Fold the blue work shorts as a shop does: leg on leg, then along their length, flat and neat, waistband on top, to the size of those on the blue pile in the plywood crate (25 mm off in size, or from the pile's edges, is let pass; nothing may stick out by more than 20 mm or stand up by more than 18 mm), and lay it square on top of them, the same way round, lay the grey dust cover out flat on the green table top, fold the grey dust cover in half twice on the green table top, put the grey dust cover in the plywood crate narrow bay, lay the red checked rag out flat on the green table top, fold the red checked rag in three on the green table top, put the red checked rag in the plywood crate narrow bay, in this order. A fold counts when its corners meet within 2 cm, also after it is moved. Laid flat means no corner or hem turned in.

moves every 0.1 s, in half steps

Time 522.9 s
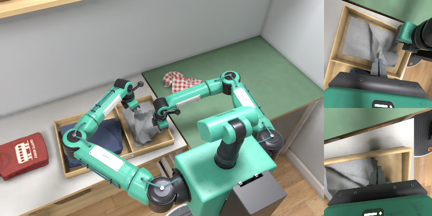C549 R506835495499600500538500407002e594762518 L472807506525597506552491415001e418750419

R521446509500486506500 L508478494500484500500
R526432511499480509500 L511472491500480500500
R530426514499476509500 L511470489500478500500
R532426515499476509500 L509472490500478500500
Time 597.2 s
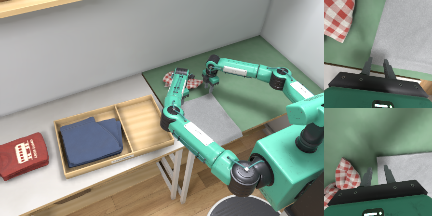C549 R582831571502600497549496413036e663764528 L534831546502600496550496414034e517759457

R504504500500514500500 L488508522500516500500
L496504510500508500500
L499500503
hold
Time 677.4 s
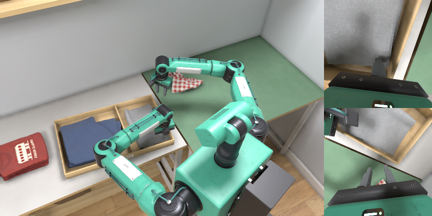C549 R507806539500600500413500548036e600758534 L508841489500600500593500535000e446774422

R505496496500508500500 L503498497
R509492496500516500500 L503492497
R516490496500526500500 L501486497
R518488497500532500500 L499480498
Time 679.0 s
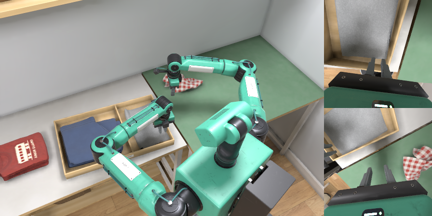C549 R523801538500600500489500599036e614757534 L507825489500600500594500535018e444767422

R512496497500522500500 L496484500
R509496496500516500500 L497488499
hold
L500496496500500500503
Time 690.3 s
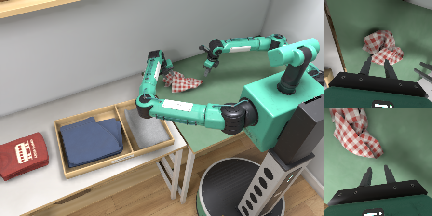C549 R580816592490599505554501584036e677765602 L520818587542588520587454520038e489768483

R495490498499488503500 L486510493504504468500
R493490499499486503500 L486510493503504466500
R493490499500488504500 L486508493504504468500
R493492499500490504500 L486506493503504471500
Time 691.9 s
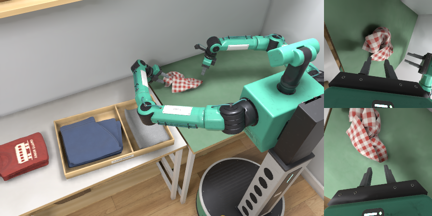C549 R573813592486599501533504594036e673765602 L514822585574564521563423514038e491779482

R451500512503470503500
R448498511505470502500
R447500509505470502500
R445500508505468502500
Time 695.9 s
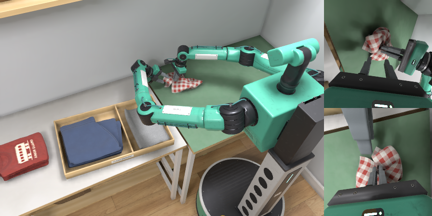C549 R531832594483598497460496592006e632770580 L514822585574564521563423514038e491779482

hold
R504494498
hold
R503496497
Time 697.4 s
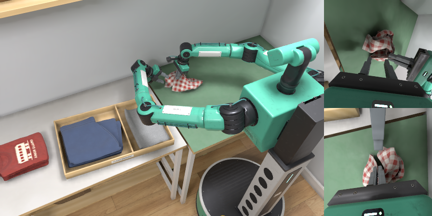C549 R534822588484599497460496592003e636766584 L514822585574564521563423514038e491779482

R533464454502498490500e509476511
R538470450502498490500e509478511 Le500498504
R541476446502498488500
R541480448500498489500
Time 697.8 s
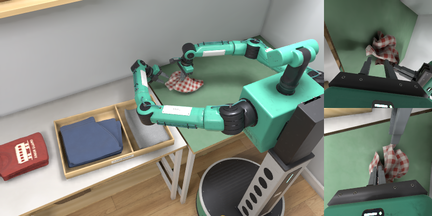C549 R541816578490600499459497591003e639762587 L514822585574564521563423514038e491778482

R544488449500498489500
R543490452501498491500
R542492455501498493500
R538494461501498493500
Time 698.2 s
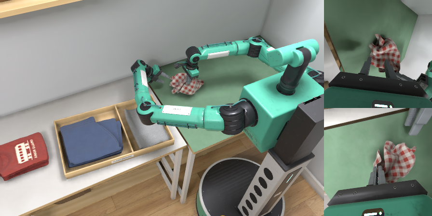C549 R549814569496600500458499591003e642761589 L514822585574564521563423514038e491778482

R529496471500498494500
R521496478500498496500e500494500
R512498488
hold
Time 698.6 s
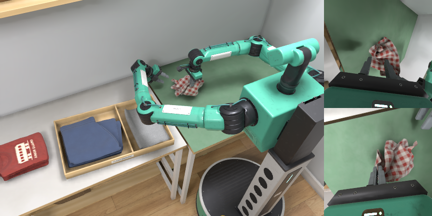C549 R554813564500600501457499590003e643760590 L514822585574564521563423514038e491777482

hold
hold
hold
L504496498505502502500
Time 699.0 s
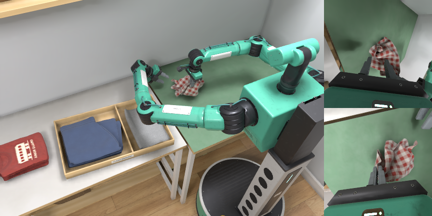C549 R554814564500600500457500590003e643760590 L514822585574564521563423514038e491777482

L502496499510506504500
L500498500516512506500
L501498502520518507500
L503498503525520507500
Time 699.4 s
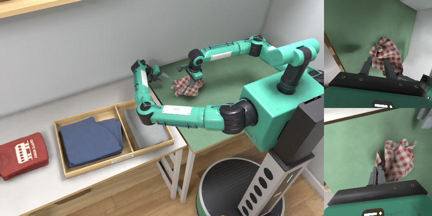C549 R554814564500600500457500590003e643760590 L514822585573565521566425501038e491778482

L503498503525518509497
L502498504525518509500
L502498504524518510500
L504500505524518510500
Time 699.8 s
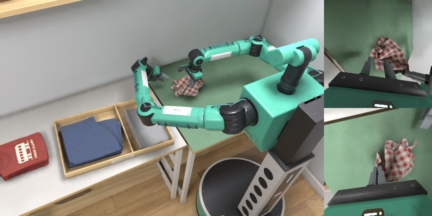C549 R554813564500600500457500590003e643760590 L514822586572565523569431478035e491779482

L504498505524518510500
L504498505525518509500
L504498505525518509496
L505498502523518508500
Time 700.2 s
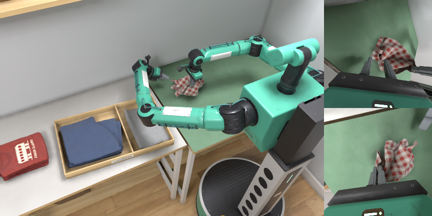C549 R554814564500600500457500590003e643760590 L514823588571566525569442458034e492781482

L505498502523518508496
L506498504525518509500
L506498504525518509500
L506498504524518510500e500502506
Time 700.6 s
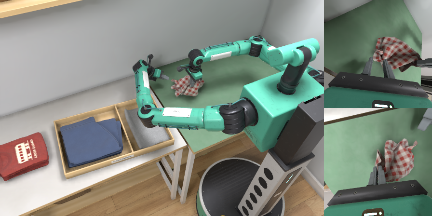C549 R554814564500600500457500590003e643760590 L515823588570566527566455440030e492782481

L506500504524518510500
L505498507525518509500
L506498504525520509497
L508500503524520510500
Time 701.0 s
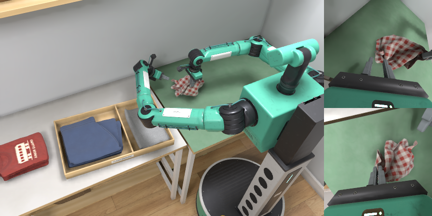C549 R554813564500600500457500590003e643760590 L516823590570565529559471424027e492783482

L509504505522518511500
L509508507522518512500
L511510506522518512500
L511510506522518512500
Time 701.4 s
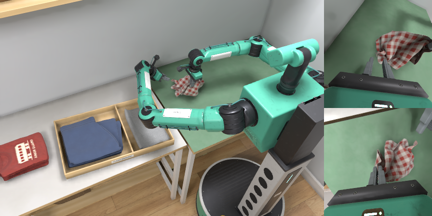C549 R554814564500600500457500590003e643760590 L517825591568566531549489414027e493785482

L512510508522520511500
L511510506521518509500
L510512504519514509500e505504507
L510508502514510507500
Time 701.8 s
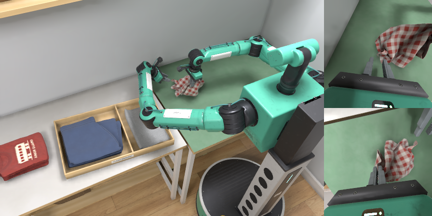C549 R554814564500600500457500590003e643760590 L519828593567567532538505408027e494787483

L508502503509508505500
L504502500505504502500
hold
hold
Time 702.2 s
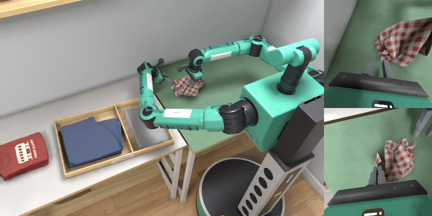C549 R554814564500600500457500590003e643760590 L519829593567567532535510407027e494787483

L504496498
L504498500500500500497
L512506502
L519514505
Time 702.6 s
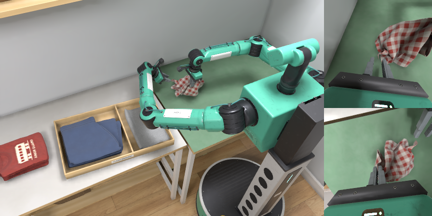C549 R554814564500600500457500590003e643760590 L520829593567566533535510407024e495788483

L526518506
L525518507501500502497
L521518504
L519516505
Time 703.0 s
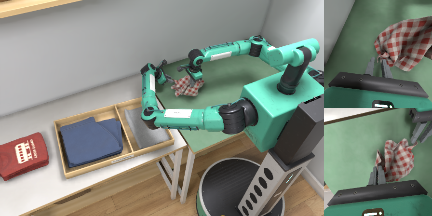C549 R554814564500600500457500590003e643760590 L525833595567567532534511407021e496790484

L519514505
L518512506
L512506504
hold
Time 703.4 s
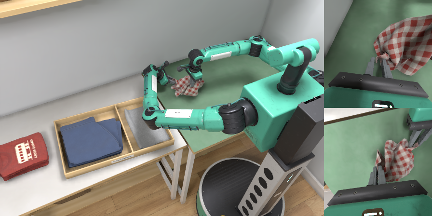C549 R554814564500600500457500590003e643760590 L528836596567567533534511407021e497792486

hold
L501498497500500500479
hold
hold
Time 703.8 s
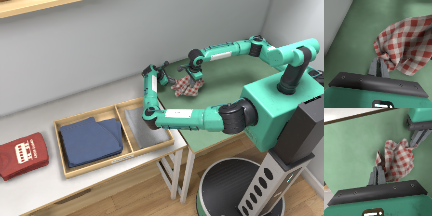C549 R554814564500600500457500590003e643760590 L528836596567567532535511407002e498792486

L502496499
hold
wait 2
R504494500 L500486496495496498500
R509492501499500503500 L499472492488490498500
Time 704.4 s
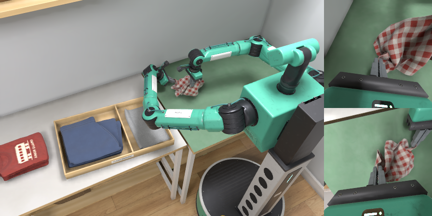C549 R554813564500600500457500590003e643760590 L527836596567567532536509407002e497791485

R512488504496500506500 L497454488481482497500
R515486505497500508500 L496444484476478495500
R518482506496500506500 L495446483473474492500e482466492
R518482506498500505500 L498452484472474490500
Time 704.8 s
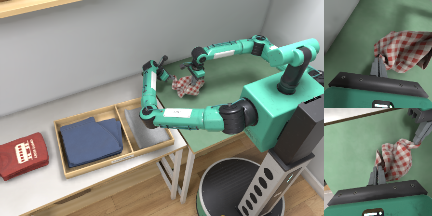C549 R556811565495600498457500590003e648760593 L526826593565569532549493413002e494785483

R518482506 L500460485474474489500
R518482506499500503500 L503464486476474488500
R518482506497500503500 L503468486474474489500
R518482506 L501470487474472489500
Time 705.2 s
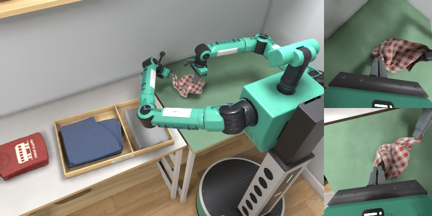C549 R559807566493600497457500590003e652760595 L526818590564570531564474427002e491781480

R518482506499500503500 L503472486475474491500
R518482506499500503500 L503474486475474491500
R519482505497500503500 L503474486474474489500
R520480507 L503474486476472488500
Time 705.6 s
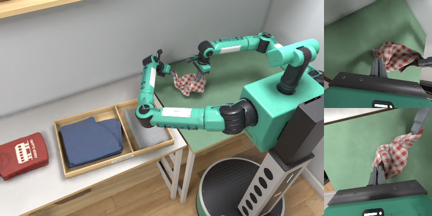C549 R563804568491599496457500590003e656759597 L526813588563571531573457447002e489778478

R518480508499498503500 L505474485476474490500
R518478506500498504500 L503472486475474491500e492478492
R520478507500500504500e521490509 L503472486474474489500e493476494
R521478509499500503500e521488509 L502472484474472489500
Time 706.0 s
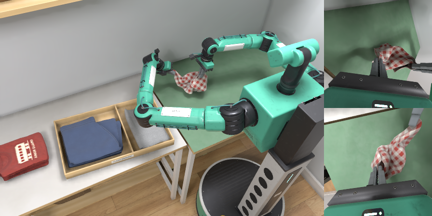C549 R566801569489599495456500590003e661758599 L526809585563572530578446468002e488773475

R518478508497500503500 L504470483476472488500
R518478508497500503500 L504468483476474488500
R519476509 L502466484476474490500
R522476511499500503500 L503468481475472491500
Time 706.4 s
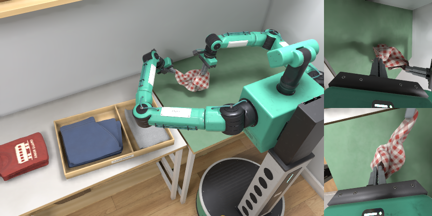C549 R570796571486599494457500590003e665756600 L526802582563572530576435497002e486770472

R522474511498500505500 L503468481476472488500
R522474511 L504466483476472488500
R521472513499500503500 L503466481476472488500
R520472511499500503500 L503464481476472490500e496476491
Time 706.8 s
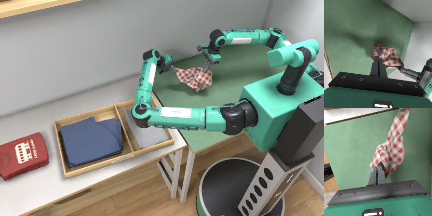C549 R573791574484598492457500590003e670754602 L526796578562572530568431525002e485767469

R520472511497500503500 L503464481476474490500e496476491
R522472511497500503500 L503466481476474490500e497478493
R522472512500500504500 L503468481474472489500
R520470511500500504500 L505464481476472488500
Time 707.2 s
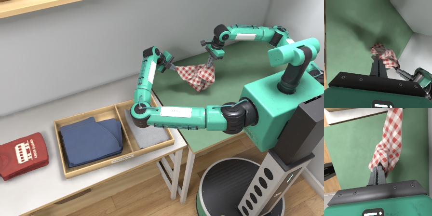C549 R577785577481598491457500590003e675752603 L526789574562573530556433549002e484762466

R519472509 L505466481476472488500
R517472510497500503500 L503466481476472490500
R517470510 L504466483476474490500
R517472510499500503500 L506466482476474488500
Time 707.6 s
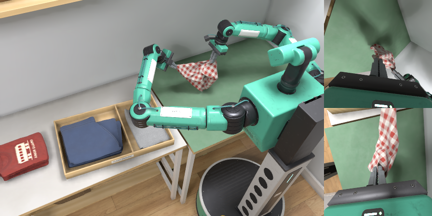C549 R580779579479597490457500590003e679750604 L527782571561573530539439569002e483758463

R517470510499498503500 L506466482476472488500
R516470508499498503500 L505466481475472491500
R516470508499500503500 L503464481476472490500
R516472508499500503500 L504466483476472490500
